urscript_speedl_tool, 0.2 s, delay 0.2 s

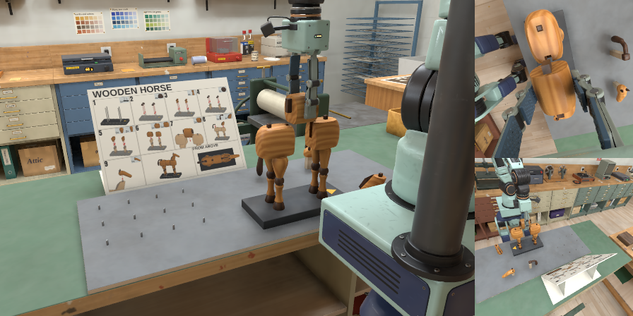R 141 214 858, 0 100 0, -41 0 91, 54. Base. Camera 479, -1 37 93, 100 2 0

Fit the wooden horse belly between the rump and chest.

speedl(in_tool([-0.002, 0.003, 0.028, 0.00, 0.00, 0.00]), a=5)
rq_move(173)
set_base([0.000, 0.000, 0.00])
